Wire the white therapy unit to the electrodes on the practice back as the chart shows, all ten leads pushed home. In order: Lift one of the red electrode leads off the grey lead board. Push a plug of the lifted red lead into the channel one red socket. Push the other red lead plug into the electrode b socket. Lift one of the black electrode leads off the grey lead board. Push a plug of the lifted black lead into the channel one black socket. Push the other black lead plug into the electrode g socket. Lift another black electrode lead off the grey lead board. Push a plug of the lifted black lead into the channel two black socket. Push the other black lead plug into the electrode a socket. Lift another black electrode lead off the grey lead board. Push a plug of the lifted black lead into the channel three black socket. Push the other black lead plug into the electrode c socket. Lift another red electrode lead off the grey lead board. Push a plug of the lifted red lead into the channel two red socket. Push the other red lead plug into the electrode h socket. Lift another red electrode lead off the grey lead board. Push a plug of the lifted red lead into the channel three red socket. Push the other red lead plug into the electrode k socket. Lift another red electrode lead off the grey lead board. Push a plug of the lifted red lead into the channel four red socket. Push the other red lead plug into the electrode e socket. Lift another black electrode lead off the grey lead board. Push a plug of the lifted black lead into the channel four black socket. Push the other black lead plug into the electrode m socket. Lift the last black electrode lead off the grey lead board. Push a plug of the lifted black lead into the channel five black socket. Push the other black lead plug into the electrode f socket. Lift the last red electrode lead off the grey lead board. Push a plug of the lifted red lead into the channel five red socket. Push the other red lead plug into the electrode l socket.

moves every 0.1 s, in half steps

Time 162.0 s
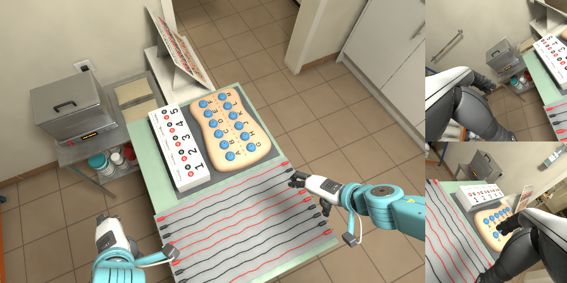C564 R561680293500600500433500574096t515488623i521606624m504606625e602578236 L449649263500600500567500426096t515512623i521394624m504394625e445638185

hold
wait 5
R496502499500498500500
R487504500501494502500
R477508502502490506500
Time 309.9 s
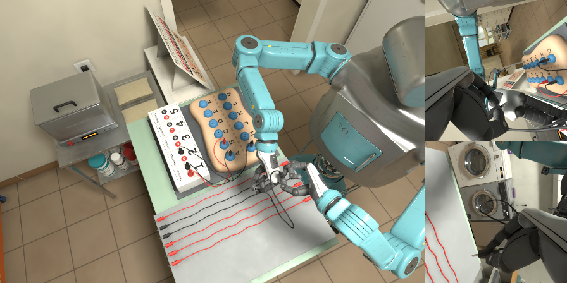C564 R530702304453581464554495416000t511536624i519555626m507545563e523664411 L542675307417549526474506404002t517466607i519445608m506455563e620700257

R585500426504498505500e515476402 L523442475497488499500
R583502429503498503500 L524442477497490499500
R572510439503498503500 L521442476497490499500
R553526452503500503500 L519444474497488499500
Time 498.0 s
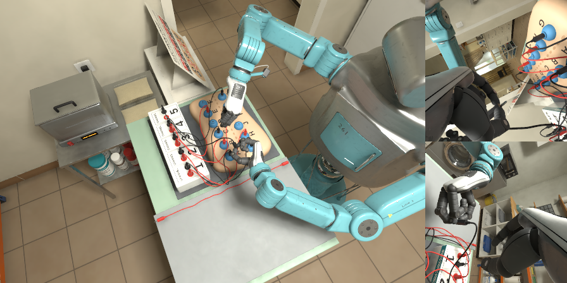C564 R505676355460591493492489401014t515526624i515568625m507543574e533661448 L512699343422535551446503416001t519466607i520444608m507455563e600698281

R565476444498498494500
R548496454498498494500
R523522469
R502542482
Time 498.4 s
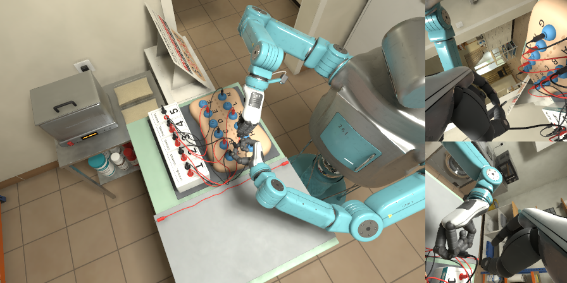C564 R515675345463593492492488401014t515526624i515568625m507543574e530657441 L512699343422535551446503416001t519466607i520444608m507455563e600698281

R494542494
R493530498
R496516499
hold
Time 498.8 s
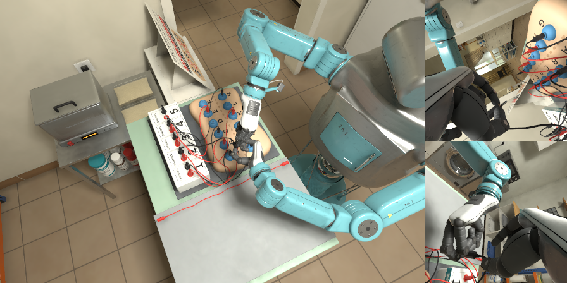C564 R514682344463593492493488401014t515526624i515568625m507543574e530659441 L512699343422535551446503416001t519466607i520444608m507455563e600698281

hold
hold
R499514496502500499500
R496530495504500499500
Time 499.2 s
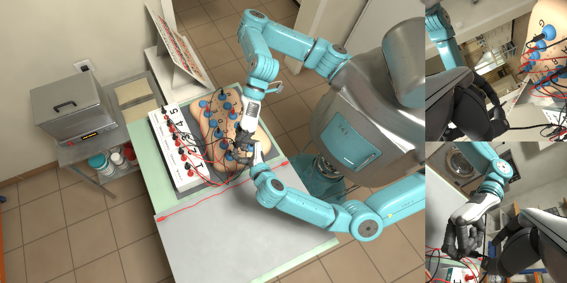C564 R514684344464593493493489401014t515526624i515568625m507543574e530660441 L512699343422535551446503416001t519466607i520444608m507455563e600698281

R494542494
R494542496
R495538498
R495530498e499506503 Lt502487494
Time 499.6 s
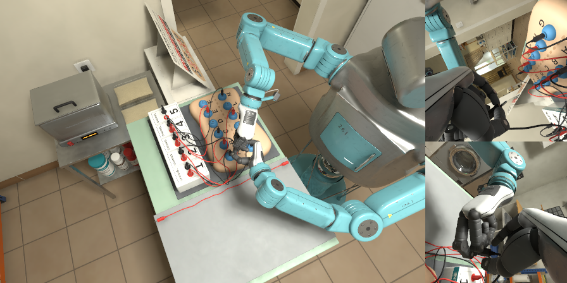C564 R513692343464593493493490401014t515526624i515568625m507543574e529663440 L512699343422535551446503416001t519466607i520444608m507455563e600698281

R497518499
hold
hold
hold
R497498499502504499500t500505500i500496500
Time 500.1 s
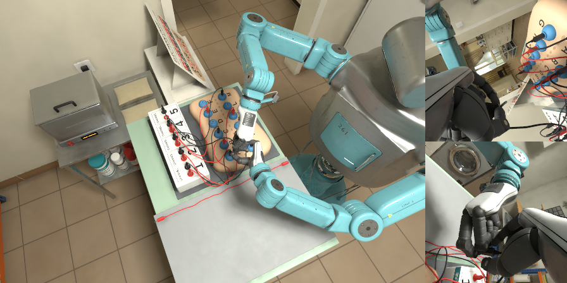C564 R513694343464593493493490401014t515526624i515568625m507543574e529663441 L512699343422535551446503416001t519466607i520444608m507455563e600698281

R497498497504508499500
Rt500505500i500496500
Rt500505500i500495500
Rt500504500
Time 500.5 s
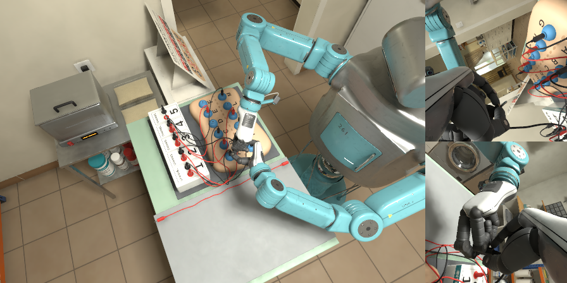C564 R512693342464593496489492401006t515532625i515563625m507543574e529663439 L512699343422535551446503416001t519466607i520444608m507455563e600698281

Rt500505500i500495500
Rt500505500i501495500
Rt500501500i501495500
Rt500503499i500497499
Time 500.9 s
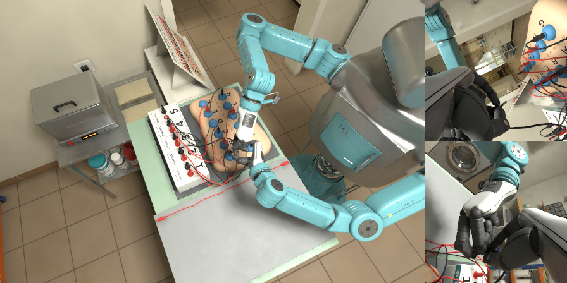C564 R512693342464593496489491401001t515535625i516559626m507543574e529663439 L512699343422535551446503416001t519466607i520444608m507455563e600698281

R500500500500502500500t500510496i501491496m500500498
Rt501517494i502486494m500500497
Rt502518494i503484494
Rm500500497
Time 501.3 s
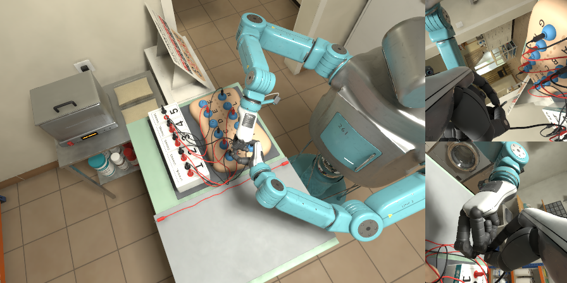C564 R512693342464593496488492401000t515537624i516558625m507544572e528663439 L512699343422535551446503416001t519466607i520444608m507455563e600698281

Rt502519493i503482493m500500497 Lt502490495i501510494
Rt502520492i503480492m500500497 Lt500497498i500503498
Rt502521491m500500497 Lt500501500i499500500
Ri504480491m500500497 Lt499501500i498499500
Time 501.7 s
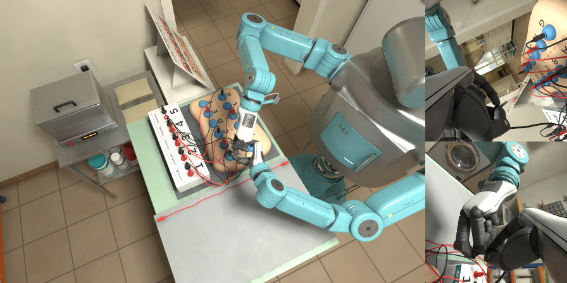C564 R512693342464593496488491401000t515537624i516558625m507544568e529663439 L512699343422535551446503416002t520467607i520444608m507455563e600698281

Rm500500497 Lt500502500i500498500
Lt500503500i500497500
Rm500500497 Lt500506500i500493499m500500502
Lt498510500i499486499m500501506
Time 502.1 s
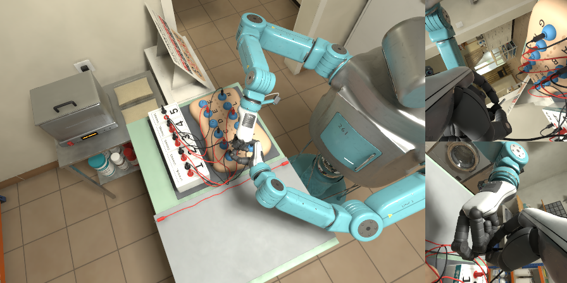C564 R512693342464593496488491401000t513538623i521558625m507544565e528662439 L512699343422535551446503416009t519471607i520438608m507456564e600698281

Rt505519492i498479490m500501498 Lt497513501i498480498
Lt496513505i496481504m500500506
Rt509518493i497479490m500501499 Lt496516512i496484513m500500503
Lt498516515i497490517m500500503
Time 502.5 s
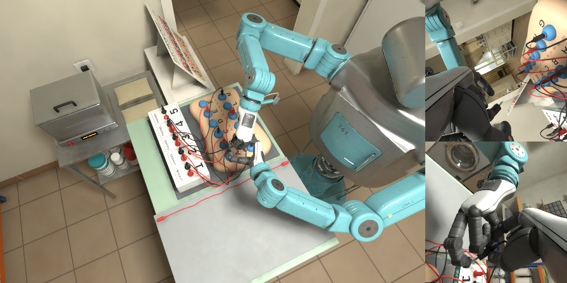C564 R512693342464593496488491401000t510540622i523556625m507545563e529662439 L512699343421535551446502416038t515488615i516415616m507456570e600698281

Rt507517494i493484493 L497500499500502500500t502511512m499500504
Ri501480491 Lt502506506i500497506m499500504
Rt503521492 Li500498502m500500503
Lt499501501
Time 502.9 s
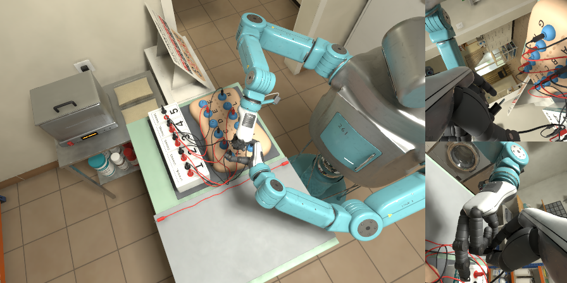C564 R512693342464593496488491401000t511537624i518557625m507545563e528662439 L512699343422535552445502416049t517497624i515409625m506456574e600698281

L503500501i500499500
L508498497
Rt504520492 L512494492
R498500505 L524490483
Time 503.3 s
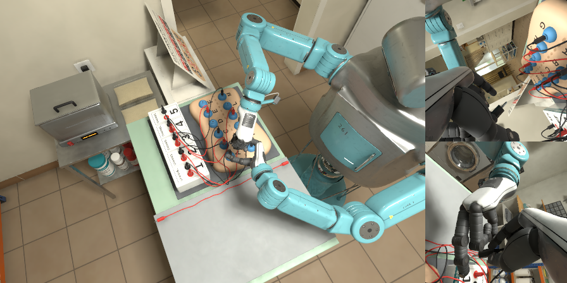C564 R512693342464593496488491401000t508538623i518557625m507545563e528662439 L514698342422535552445502416050t515498625i515409625m506456574e601698280

R496498514 L533488478
R492494526 L540490480501496496500
R485492537500498500500 L542496486499492490500
R481496549501494502500 L542510494498488482500
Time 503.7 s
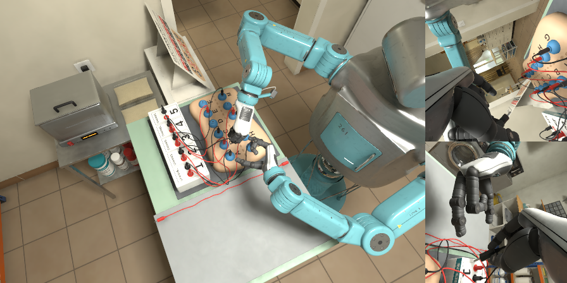C564 R510692349464593496489491401000t505539622i519556625m507545563e530663444 L522697338421539548450504414050t515498625i515409625m506456574e606701272

R476502559499490504500 L542520500498486475500
R473512569498486507500 L542526505498482471500
R471520576499482509500 L542528506498480471500
R471526580499478511500 L541528509498480471500e521486469
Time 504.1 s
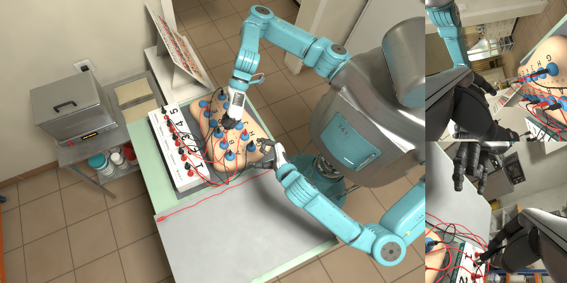C564 R504695363460591490501490401000t505539622i519555625m507545563e538668457 L531703339425555537464512408050t515498625i515409625m506456574e612701265

R469528581500476513500t508518494i501482492 L541530507498480469500
R469530581500474513500 L541530507498480469500
R469530581500474513500 L541530507498480469500
R467528581500474513500 L541528507498482469500
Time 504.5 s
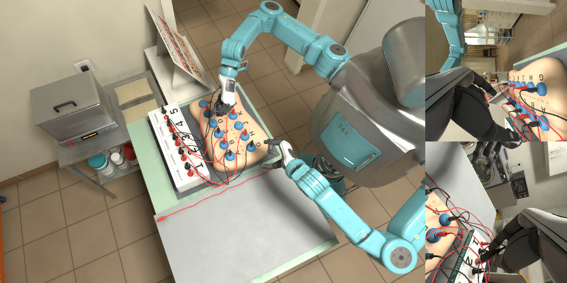C564 R497701380454587482521491403000t503539622i517555624m507545563e549673470 L540710340435572525481516403050t515498625i515409625m506456574e615698260

R467530581500474513500 L541528507498480469500
R469530581500474513500 L539530508498480469500
R469530583500476513500 L538530506498480469500
R469530581499478511500 L538530506497480467500
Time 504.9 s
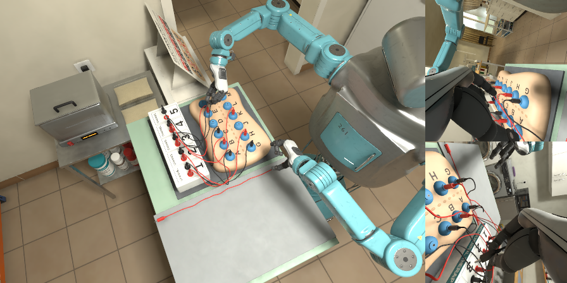C564 R490707398451582472539492408000t503539622i517555624m507545563e556674475 L549717341450585515500517401050t515498625i515409625m506456574e617695258

R468534579499480511500 L539530508497480467500
R469538574501484508500 L539532508496480470500
R473542569502490506500 L538530506496480470500
R476544559501494502500e499510498 L538530506498480469500e498498501
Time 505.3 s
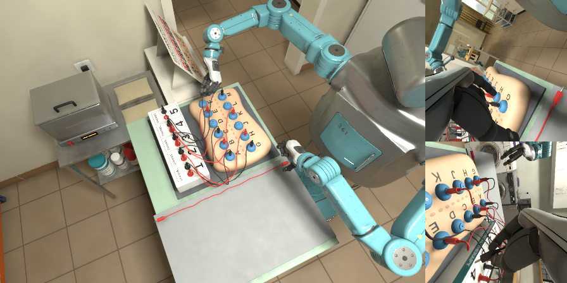C564 R484715413450580467548494413000t503539622i517555624m507545563e558675477 L558724342469595506518512402050t515498625i515409625m506456574e616694258

R478548552 L538530506498480469500e497498503
R482548540 L538532506498480469500e497502503
R488548527 L538534506498480471500
R494542513t508518494i503482492 L535540505497482473500
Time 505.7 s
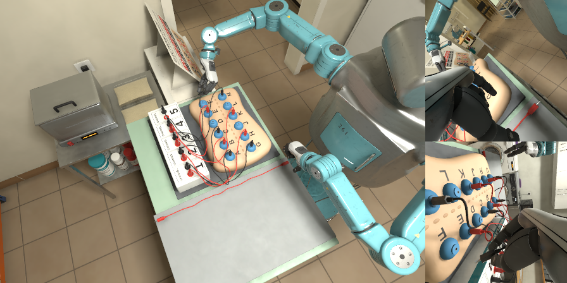C564 R481725421450580466549494413000t503539622i517555624m507545563e557677476 L567732343490599501534505406050t515498625i515409625m506456574e616695258

R498538505 L529546505498486477500
R501528502 L518556504499492484500
R500518500 L509560501499496492500
L504550501499498498500
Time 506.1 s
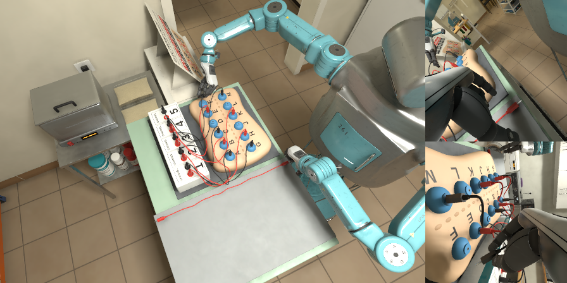C564 R481731421450580467549494413000t501539622i517553624m507545563e556677475 L571743343500600500540500408050t515498625i515409625m506456574e617700260

L502536499
Rt516520494 L500518500
L498504501500500500500
R500500500 L500500500
